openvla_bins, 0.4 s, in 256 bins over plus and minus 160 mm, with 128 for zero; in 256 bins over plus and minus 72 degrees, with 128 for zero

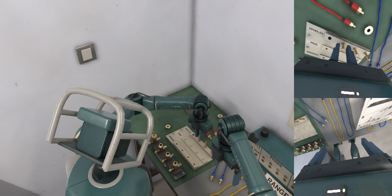R 266 241 975, 8 76 64, 39 56 -73, 110. L 255 183 1378, 8 76 64, 65 45 -62, 21. Base. Camera 1096, -8 -77 -64

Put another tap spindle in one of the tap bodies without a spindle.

128 128 128 128 128 128 255 128 128 128 128 128 128 0 128 128 128
